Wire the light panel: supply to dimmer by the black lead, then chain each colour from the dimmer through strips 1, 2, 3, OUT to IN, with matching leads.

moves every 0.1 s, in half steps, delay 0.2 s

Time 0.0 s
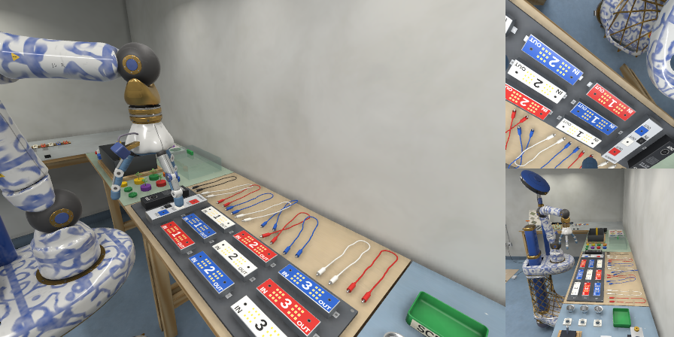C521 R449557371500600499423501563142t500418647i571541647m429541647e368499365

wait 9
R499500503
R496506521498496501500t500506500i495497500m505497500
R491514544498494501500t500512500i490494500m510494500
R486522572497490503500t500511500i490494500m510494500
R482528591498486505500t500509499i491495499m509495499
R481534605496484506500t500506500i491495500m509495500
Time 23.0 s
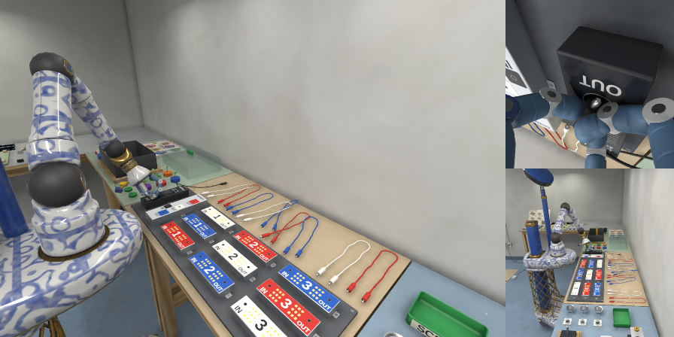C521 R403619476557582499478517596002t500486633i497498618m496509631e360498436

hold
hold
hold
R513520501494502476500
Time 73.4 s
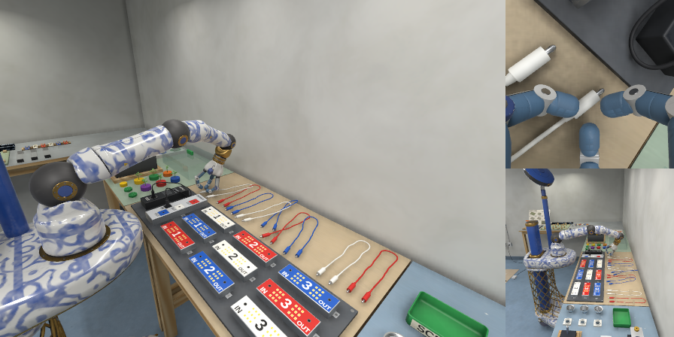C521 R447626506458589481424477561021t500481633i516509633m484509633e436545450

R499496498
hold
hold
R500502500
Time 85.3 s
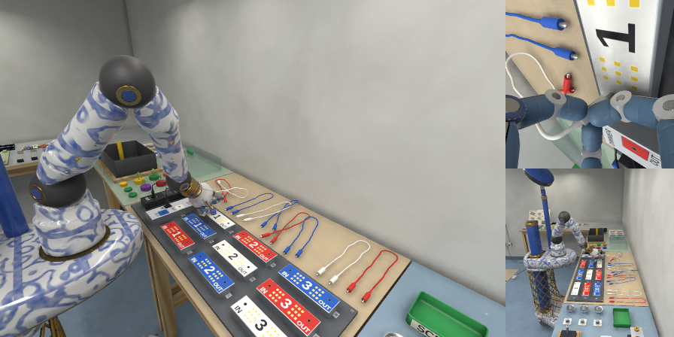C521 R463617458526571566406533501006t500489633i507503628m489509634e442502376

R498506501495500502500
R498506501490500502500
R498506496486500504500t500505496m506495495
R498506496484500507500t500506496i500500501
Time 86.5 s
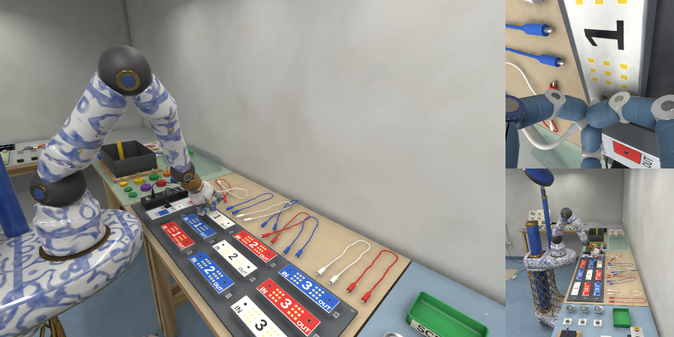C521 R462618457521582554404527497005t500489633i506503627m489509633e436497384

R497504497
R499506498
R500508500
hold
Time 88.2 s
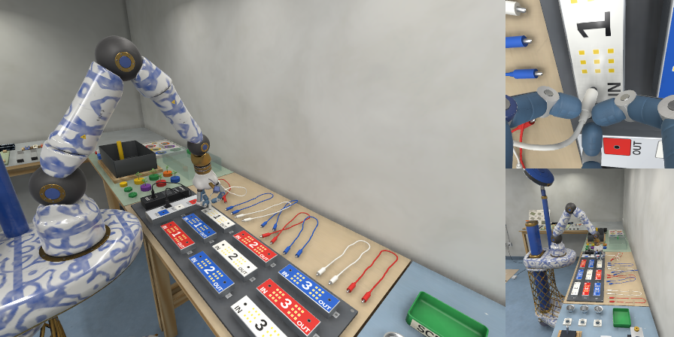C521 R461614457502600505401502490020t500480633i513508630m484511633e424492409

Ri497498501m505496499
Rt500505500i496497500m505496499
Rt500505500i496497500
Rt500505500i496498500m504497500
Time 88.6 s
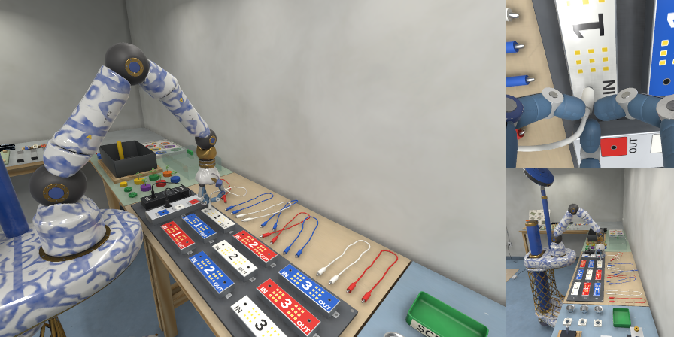C521 R461614457500600499401500490008t500488633i510506633m489506633e425494413

R500502500t500499500i495498500m499500500
Ri495498500m499500499
Ri495497499
Rt500504498i498499497m504497497
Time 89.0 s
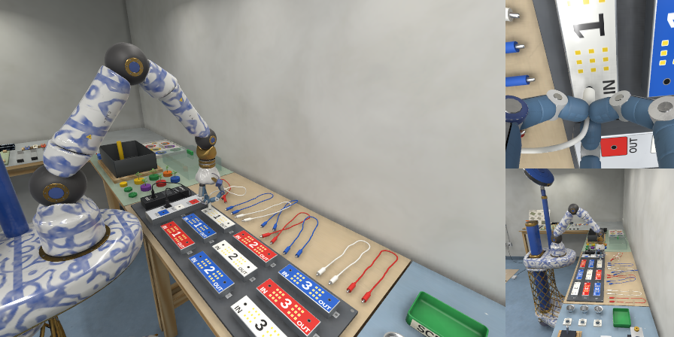C521 R461614457500600499401500490003t500489633i505503633m490506633e425494413

Rt500508496i494497494m510494494
Rt500511493i490494490m514492490
Rt500511493i489493490m515491489
hold
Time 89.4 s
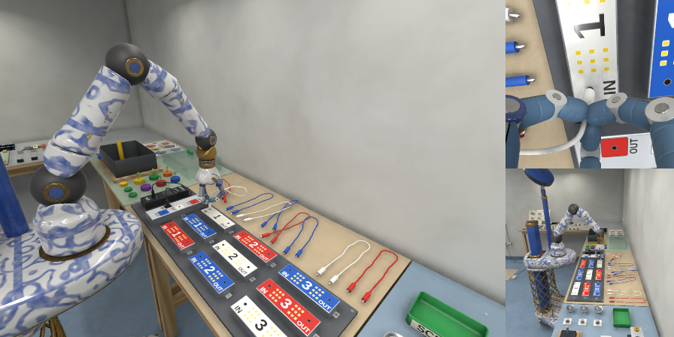C521 R462614457501600499401500490002t500490633i504502632m490507633e425494413

R500504500
R499510498501500502500t500511492
R499518498
R499524498
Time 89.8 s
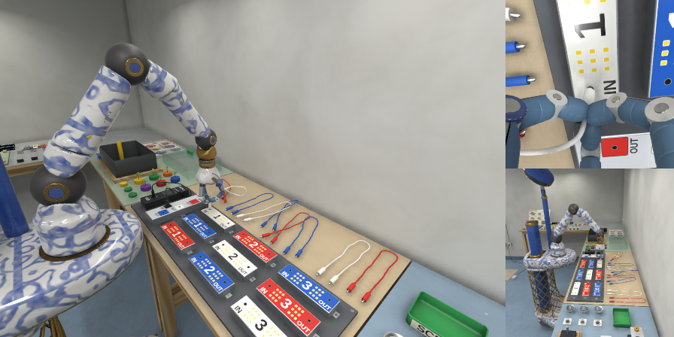C521 R462614457500600500401500490002t500490633i504502631m490507633e425494413

R499528498
R497534497
R498538496
R498542496
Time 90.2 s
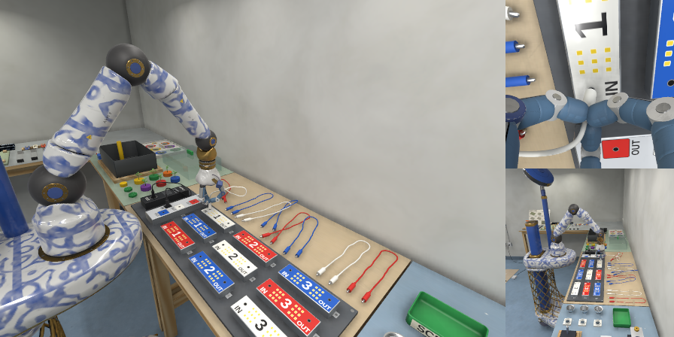C521 R462615457501600501401501490003t500490631i504503629m489507632e426494413

hold
R498540495
Rt500510497i489493495m515490492
hold
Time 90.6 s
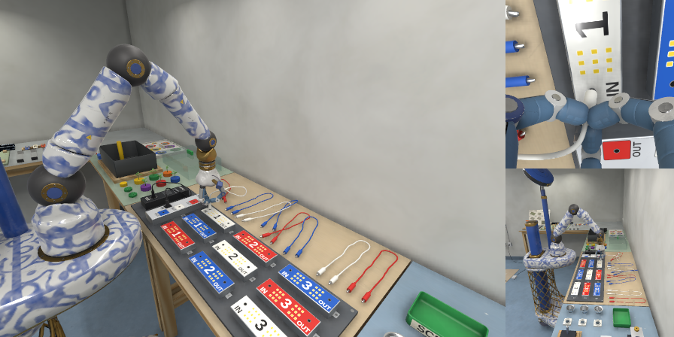C521 R462615457501600501401501490003t500490629i505504628m489508630e426494413

hold
R498524496t500509498i491494496m513491493
R498508496t500502501i499498501m506495498
R498504496t500494503i508504504m498500501
R498500496t500491502i511506503m495502501
Rt500491503i511506503m493502502
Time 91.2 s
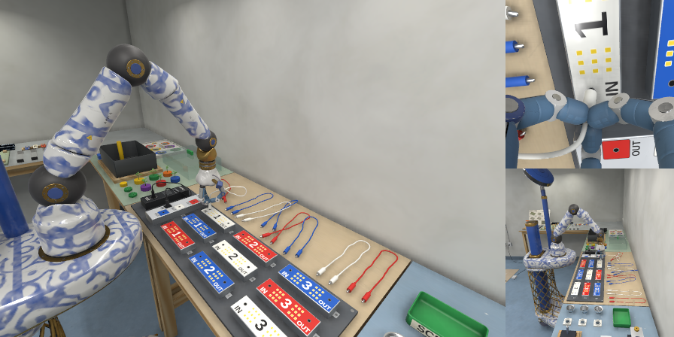C521 R462615457500600500401500490003t500490630i505503629m490507631e426494413

Rt500501503i498499502m500499502
R500500500498500501500t500505501i497498501m503498501
Rt500506500i496497500
R501500502498500501500t500506499i495497499m505497499
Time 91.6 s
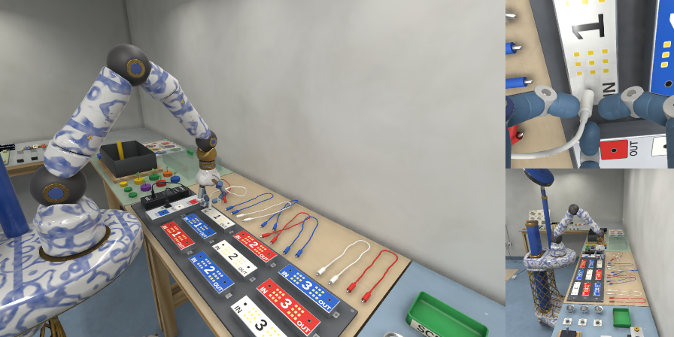C521 R461615457500600500401500490015t500484633i512507633m486508633e426494413

R500502500t500505500m505497500
R499506498t500500499i496497500m501499499
R498512496i498499500m500499499
R498520496t500505496i495497496m507496495
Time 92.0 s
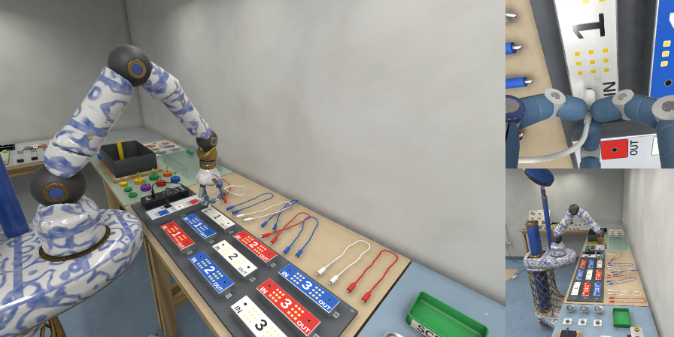C521 R461615457499600499401499490006t500489634i508504633m489507634e426494413

R500524496
R500528496t500506498
R500532496t500507498m507495498
R499526498t500507497i494497497m508493496
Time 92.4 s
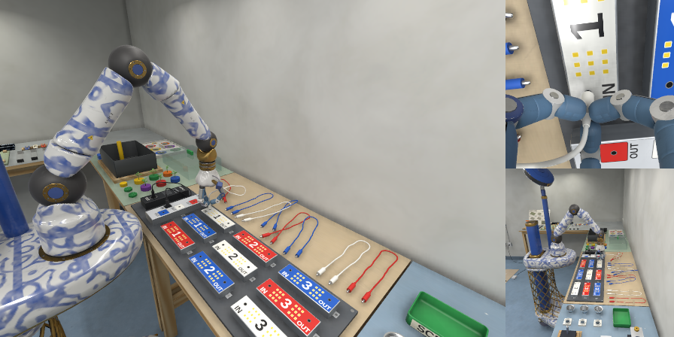C521 R461617456500600499401499490007t500488633i507504632m489508632e427495414

R498518501
R498514501t500508496i493496496m509491494
R498514501
Rt500509495i491495495m510490493
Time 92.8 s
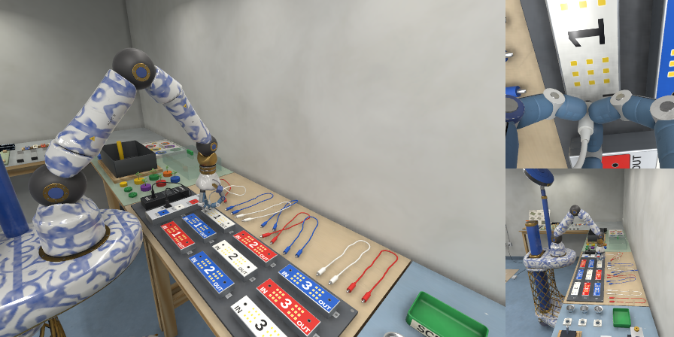C521 R462620456500600499401499490007t500488633i507504632m490509633e428496415

hold
Rt500510494i490495493m511489491
R499508503t500511494i489495493m512489491
R500506504500500500500t500511493i489494492m512488490
Rt500512492i488494491m513488489
R498504505i487493491m514487488
Rt500513491i487493490
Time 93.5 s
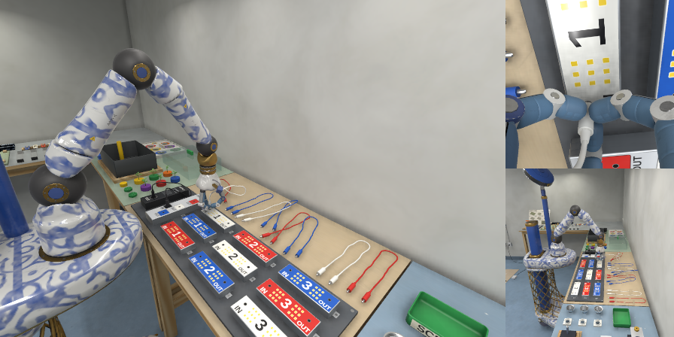C521 R462620456500600499401500490006t500488633i508504632m490509633e428496415

R500506504i486493490m515487487
R500508504t500514491i485493489m515486486
R500512504
R500516504t500515490i484492488m516485485
R500520504i483491486m517487485
R498524505
R498526505501500502500t500516489i482490485m519486484
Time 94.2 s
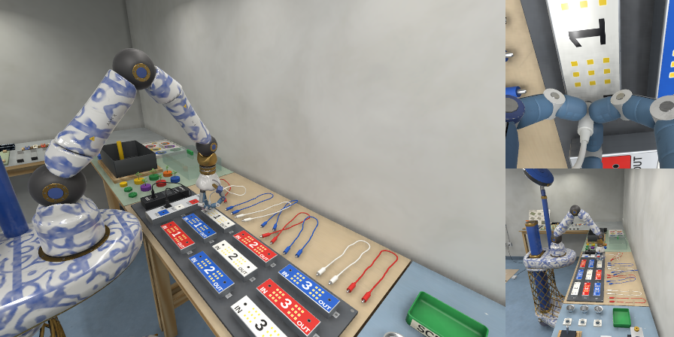C521 R462620456500600499401500490006t500488633i508504632m490509633e428497415

R498526505
R499522507t500517488i481489483m519485483
Ri480488482m519484482
hold
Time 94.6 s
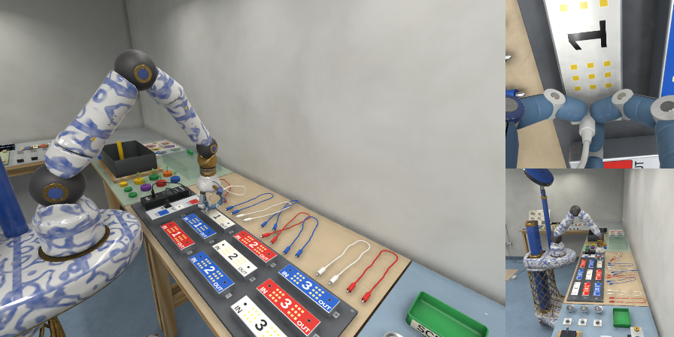C521 R462621456500600500401500490007t500489632i508505632m491510632e429497415

Rt500518488i479488481m520484480
hold
Rt500514491i483490486m517487486
R498516505t500505497i493496496m506495496
R498514505t500499500i500500501m500500501
R498512505t500498500i501500500m499501500
R498506505t500498500i501501500m498501500
R497498503t500498500i501501500m496501500
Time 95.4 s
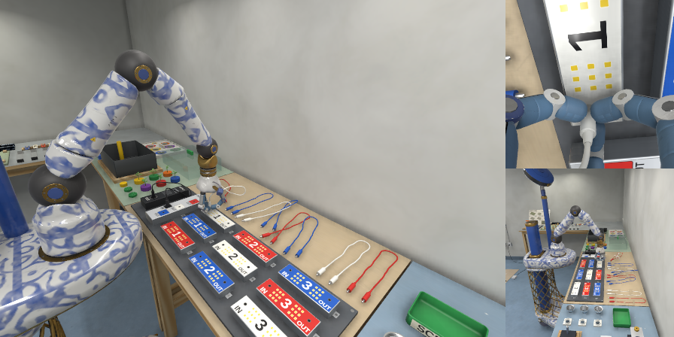C521 R462622456499600500401499490009t500487632i510505632m491510632e429498415

R499496503t500494500i505504500m494502500
R499494503t500492501i508505500m494501501
R500492500t500494501i507505500m495500501
R500486500t500498500i504502500m497499500
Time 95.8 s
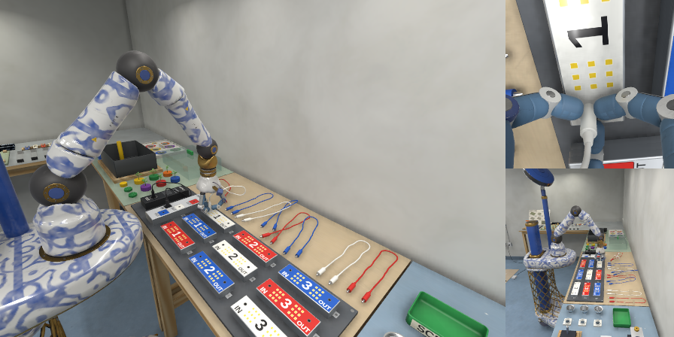C521 R461622457499600500401499489017t500483632i513507632m487512632e429497415

R499480498t500502500i499500500m499498500
R498470495i498499500
R496460491
R493450484
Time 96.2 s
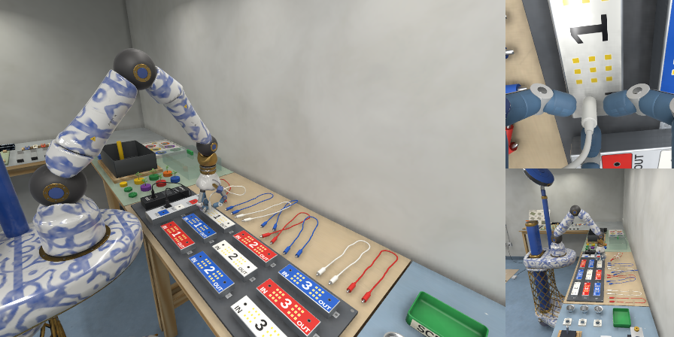C521 R461617456499600500401499490023t500480633i517510632m483510633e427495413

R490446478
R489438472
R488434473
R491440480
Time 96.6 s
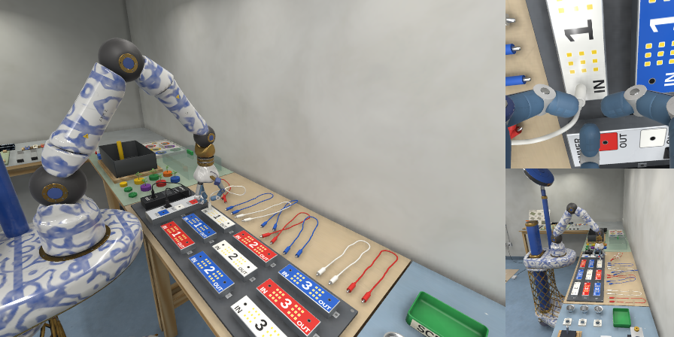C521 R460608453500600500401500490022t500481633i516510632m483510633e420489407

R495456489
R501476497
R500492500
hold
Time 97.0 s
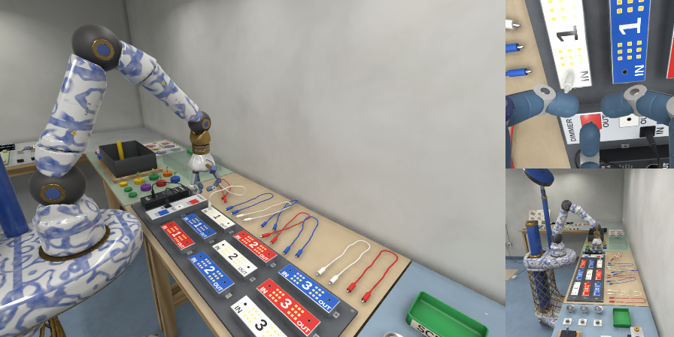C521 R458596449499600500401499490022t500481633i516510632m483510633e413485402

hold
R502498523503518501500
R501496550506540504500
R500496579510560507500
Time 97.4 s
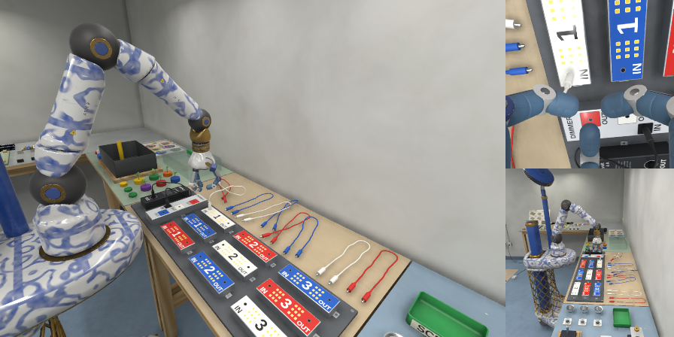C521 R458596451499600500400499494022t500481633i516510632m483510633e414485403

R501496598513576509500
R500494612513586514500
R499492619513592518500
R499492623513594523500
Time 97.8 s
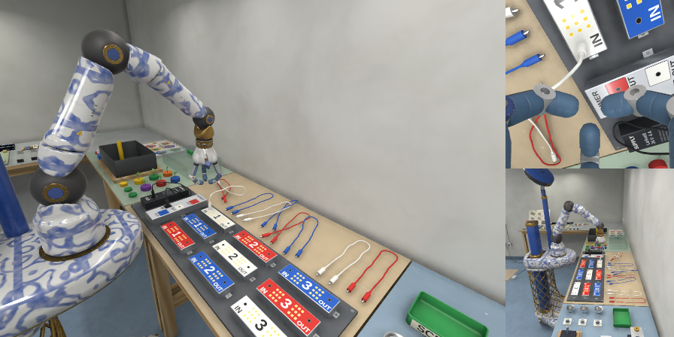C521 R458595467496600508407493536022t500481633i516510632m483510633e418489411

R500496621513594523500
R501504618510592526500
R502514616510592531500
R504534610509590533500
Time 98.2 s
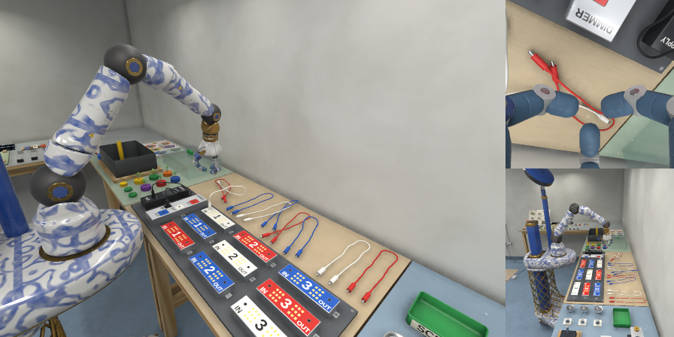C521 R458594493491597521452477584022t500481633i516510632m483510633e422497423

R506550607507590536500
R506558607506590539500
R507564602505586540500
R506574581504568533500
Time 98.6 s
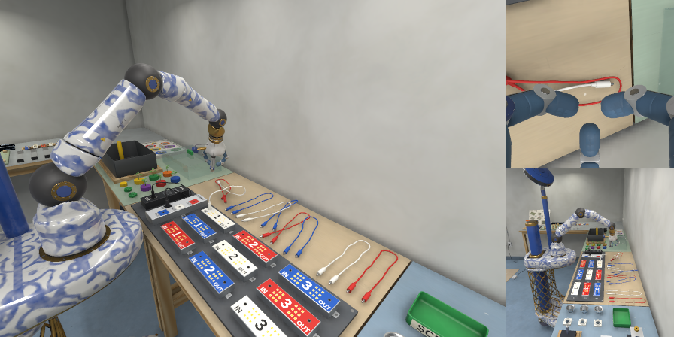C521 R458602516485593534519469593022t500481633i516510632m483510633e427510437

R503584556504546524500
R503576527503526512500
R503558507
R502530499
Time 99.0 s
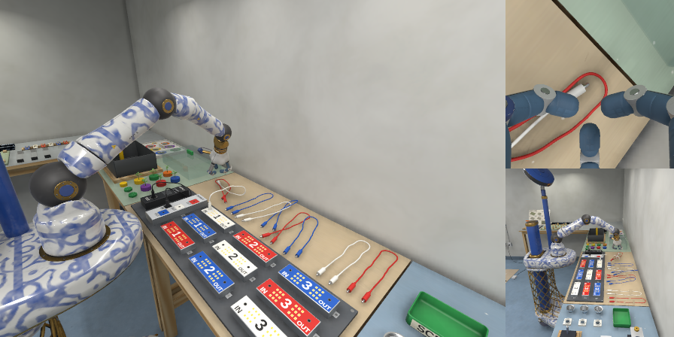C521 R459617532481589542562477575022t500481633i516510632m483510633e430525446

hold
hold
hold
hold
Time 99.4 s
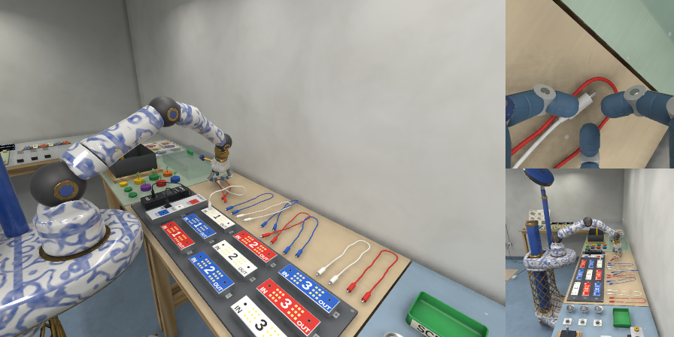C521 R459623532482588543563476574022t500481633i516510632m483510633e431527446

R500506496500502500500
R501514493
R502518495
R504516498
R511510504
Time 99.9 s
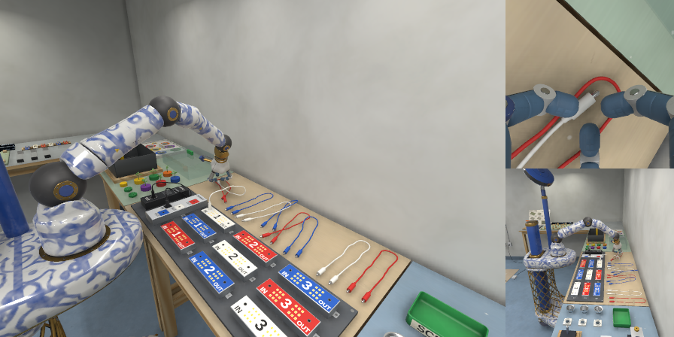C521 R459625531483588544564476573022t500481633i516510632m483510633e432527446

R516506506500502500500
R520504506500506500500
R520500506500510500500
R511496504
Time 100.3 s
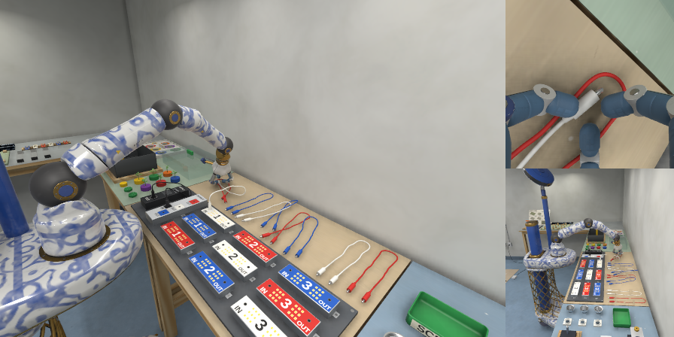C521 R462627532483588544564477573022t500481633i516510632m483510633e433530447

R500492500
R496490500
R497492499e493494503
R499496498
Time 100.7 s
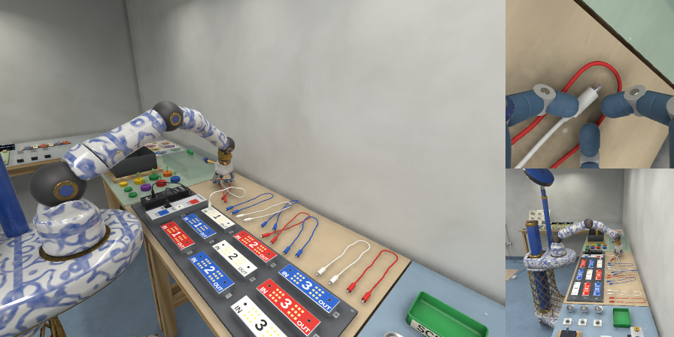C521 R463625533485588544567476570022t500481633i516510632m483510633e432530447

hold
R500498500
hold
hold
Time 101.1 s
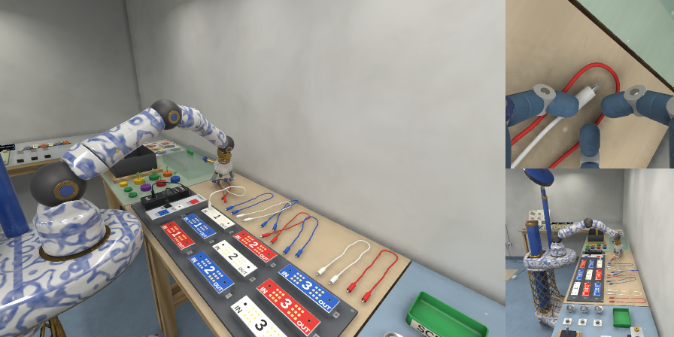C521 R463625532485588544567476570022t500481633i516510632m483510633e432529447

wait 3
R497500499
R492502497501498502500
R489504496501496502500
R492506497
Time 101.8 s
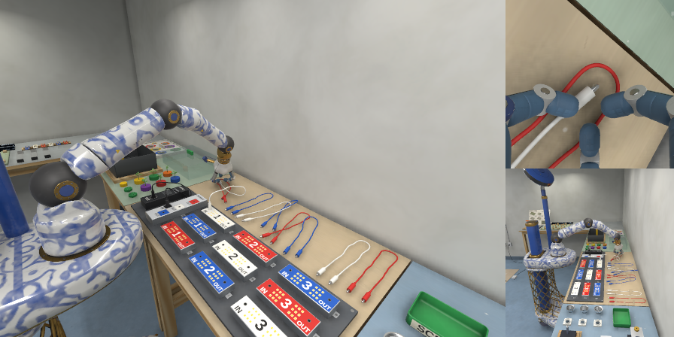C521 R462625532484588544567477570022t500481633i516510632m483510633e432529447

R495508498
R497510499
R497510497
R495510498
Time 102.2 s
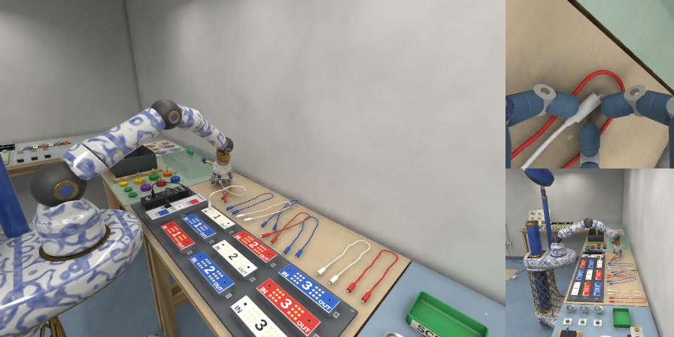C521 R461627532483588544566477571022t500481633i516510632m483510633e432530447

R497510499
R500510500
R500498500
hold
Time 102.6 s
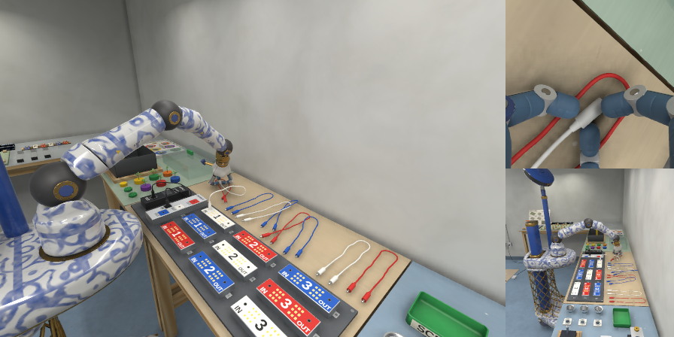C521 R460628532483588544566477571021t500482631i516510632m484510633e432530447

hold
hold
Rt500499501
hold
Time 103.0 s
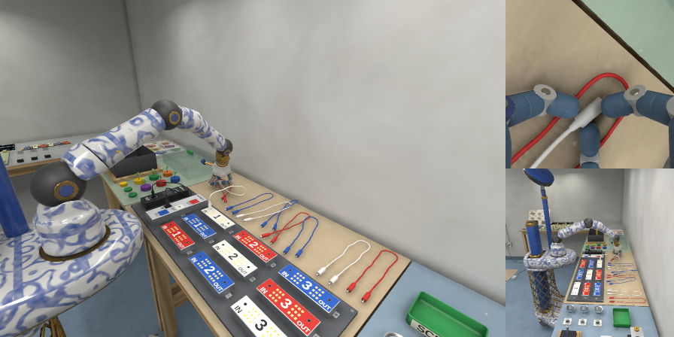C521 R461628532483588544566477571022t500482632i516510632m483510633e432530447

R500502500
R501508502
R501514502
hold
hold
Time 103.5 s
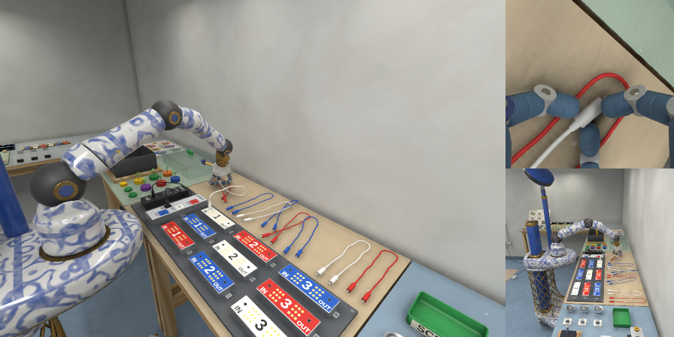C521 R460628532483588544566477571021t500482631i516510632m484510632e432530447

Rt500498503
hold
Rm499499501
Rt500500502i498499500m501498500
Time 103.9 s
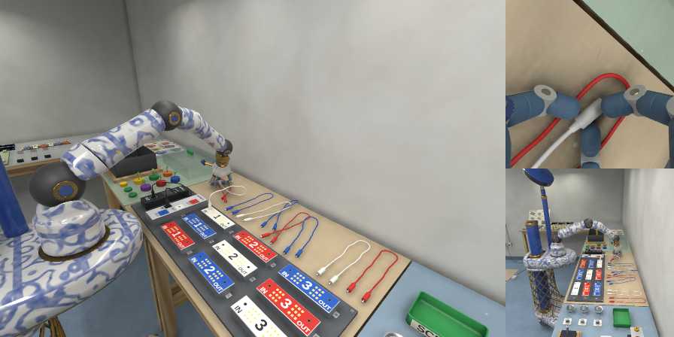C521 R460629532483588544566477571021t500482631i516510632m484510632e432530447

R503514501t500503501i496497500m503497500
R503516501m503497500
Rt500497502i496497500m503498501
R500516500m503498501
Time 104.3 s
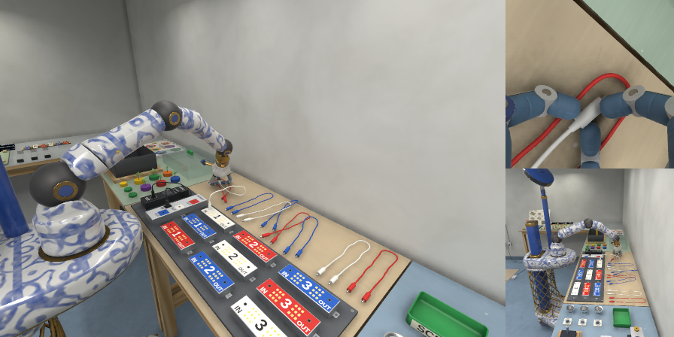C521 R461629532483588544566477571017t500484631i515508632m486508632e432531447

Ri496498501m503498501
Rm499500500
R497518499
Rt500498502i498500501m501499499
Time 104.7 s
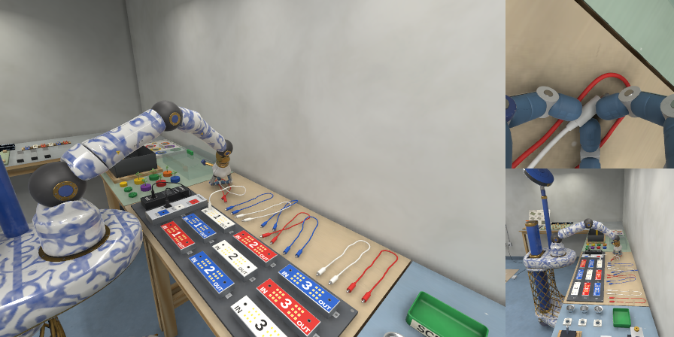C521 R461629532484588545566476571014t500484630i513507631m488507633e433531447

Rt500501501i497499499m505497498
Rt500503500i494497497m508495495
R499518498t500504499i491496496m509494494
hold
R500518500
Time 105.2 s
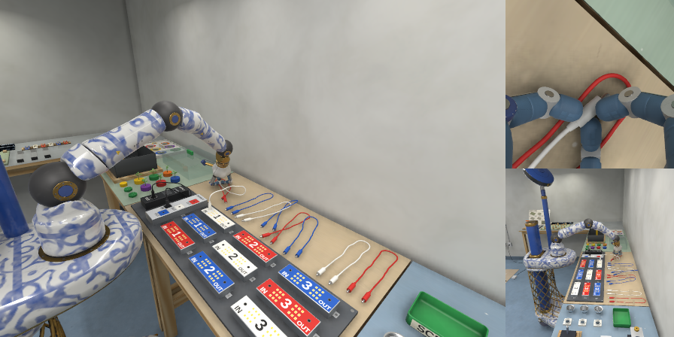C521 R461629532484588545566476571010t500485630i510506629m490507632e433531447

Rt500504499m509493494
hold
R500518500
R500518500
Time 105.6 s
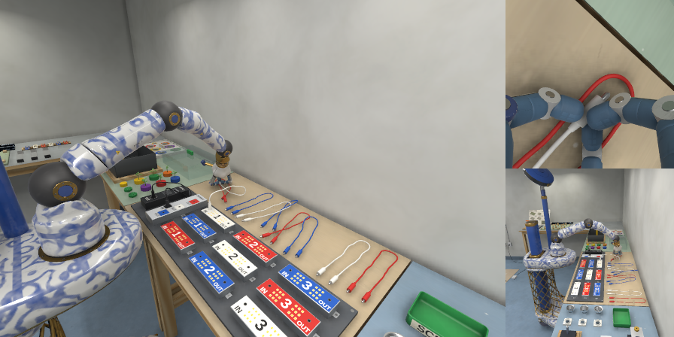C521 R461629532484588545566476571005t500486630i505503625m491508632e432531447

hold
hold
hold
R500506500
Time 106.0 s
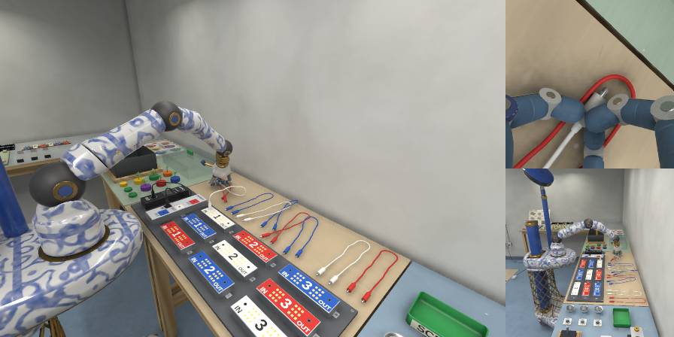C521 R461629532483588544566477571004t500486629i504502624m493509632e432531447

R500496500
R501484502i501501504
R500474500t500504499i501501504m506492494
R500468500t500503499i503503505m503494496
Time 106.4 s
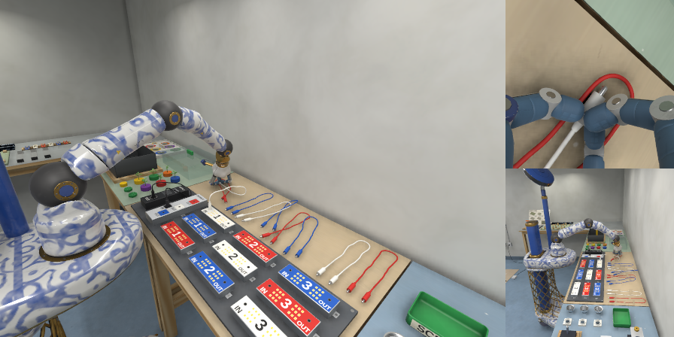C521 R461628532483588544566477571004t500486631i504501625m494508632e432530447

R500472500m503494497
R500482500
Ri500502502
hold
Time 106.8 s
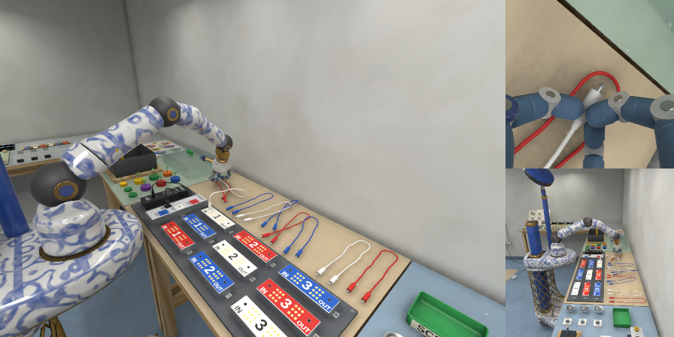C521 R461622532483588544566477571006t500485632i507503628m494508633e431527446

Ri499500500
hold
hold
hold
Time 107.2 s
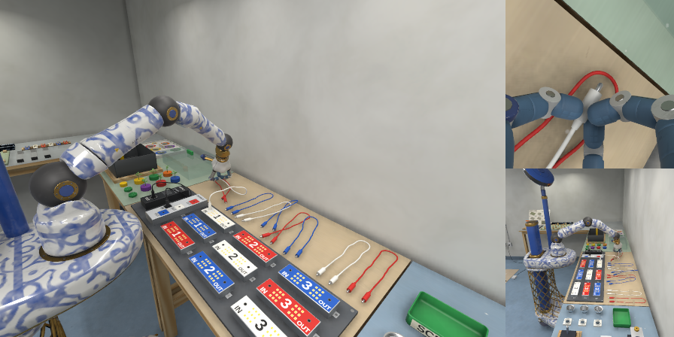C521 R461622532483588544566477571006t500485632i507503629m493508633e431527446

hold
R500502500t500502499i498500499m503495497
R500506500
R500508500m503496497
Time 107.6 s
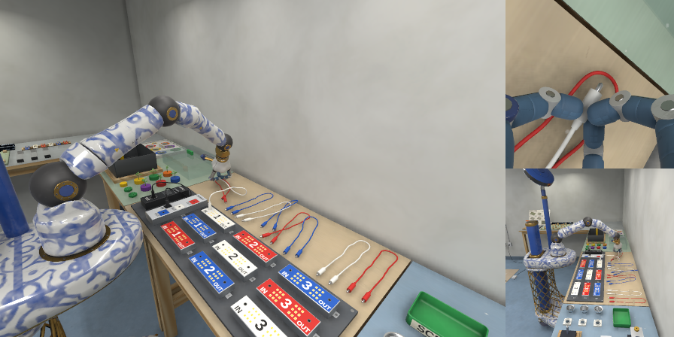C521 R461623532483588544566477571006t500485632i507503629m493508633e431527446

R500510500t500504498i498499499m504496497
R500510500i499500501m504495497
R500512500
R500512500
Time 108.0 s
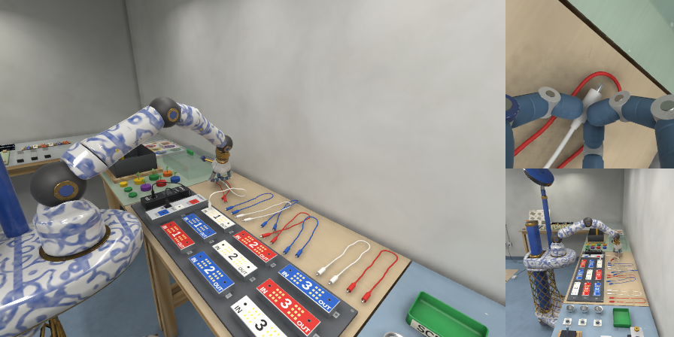C521 R461625532483588544566477571006t500485633i507503629m494508633e432528446

R499512498
R499510498
R500510500
R500508500
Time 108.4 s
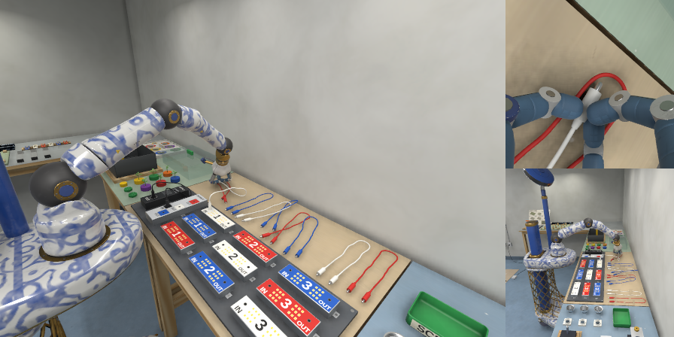C521 R461627532483588544566477571006t500485633i507503630m494508634e432529447

R500506500
R500506500t500505497m504493495
R500508500i498500500m505493495
R500500500t500506497
